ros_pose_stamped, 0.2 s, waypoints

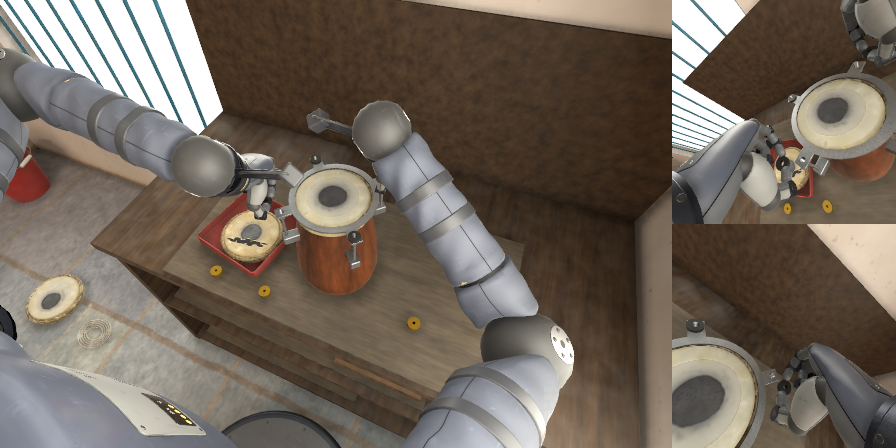R 597 -78 296, 0 0 -100, 100 0 0, 9, tips 18 28 107, 18 61 108, 6 44 68, -10 41 61, -21 40 55. L 463 100 291, 1 0 -100, -95 -30 -1, 8, tips 18 -29 107, 19 -61 109, 6 -45 66, -10 -42 59, -22 -40 53. Base. Camera 143 -209 789, 53 29 -80, 43 -90 -4
right_pose: {position: {x: 0.5970, y: -0.0783, z: 0.2958}, orientation: {x: 0.706, y: 0.708, z: -0.002, w: 0.002}}
right_gripper: {position: 0.0089}
right_thumb: {thumb_x: 0.0177, thumb_y: 0.0284, thumb_z: 0.1067}
right_index: {index_x: 0.0184, index_y: 0.0609, index_z: 0.1084}
right_middle: {middle_x: 0.0063, middle_y: 0.0437, middle_z: 0.0683}
right_ring: {ring_x: -0.0099, ring_y: 0.0407, ring_z: 0.0608}
right_little: {little_x: -0.0214, little_y: 0.0403, little_z: 0.0549}
left_pose: {position: {x: 0.4633, y: 0.0998, z: 0.2910}, orientation: {x: -0.807, y: 0.590, z: -0.003, w: 0.002}}
left_gripper: {position: 0.0082}
left_thumb: {thumb_x: 0.0178, thumb_y: -0.0295, thumb_z: 0.1070}
left_index: {index_x: 0.0188, index_y: -0.0608, index_z: 0.1085}
left_middle: {middle_x: 0.0065, middle_y: -0.0446, middle_z: 0.0660}
left_ring: {ring_x: -0.0103, ring_y: -0.0418, ring_z: 0.0586}
left_little: {little_x: -0.0218, little_y: -0.0405, little_z: 0.0533}
base: {forward: 0.0000, left: 0.0000, turn_left: 0.000}

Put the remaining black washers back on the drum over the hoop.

right_pose: {position: {x: 0.6130, y: -0.0647, z: 0.2909}, orientation: {x: 0.706, y: 0.708, z: 0.000, w: 0.004}}
right_gripper: {position: 0.0056}
right_thumb: {thumb_x: 0.0176, thumb_y: 0.0296, thumb_z: 0.1056}
right_index: {index_x: 0.0190, index_y: 0.0571, index_z: 0.1067}
right_middle: {middle_x: 0.0063, middle_y: 0.0437, middle_z: 0.0685}
right_ring: {ring_x: -0.0100, ring_y: 0.0408, ring_z: 0.0609}
right_little: {little_x: -0.0211, little_y: 0.0403, little_z: 0.0549}
left_pose: {position: {x: 0.4679, y: 0.0799, z: 0.2915}, orientation: {x: -0.798, y: 0.603, z: -0.003, w: 0.002}}
left_gripper: {position: 0.0000}
left_thumb: {thumb_x: 0.0173, thumb_y: -0.0306, thumb_z: 0.1054}
left_index: {index_x: 0.0191, index_y: -0.0567, index_z: 0.1066}
left_middle: {middle_x: 0.0065, middle_y: -0.0446, middle_z: 0.0659}
left_ring: {ring_x: -0.0100, ring_y: -0.0415, ring_z: 0.0588}
left_little: {little_x: -0.0214, little_y: -0.0404, little_z: 0.0532}
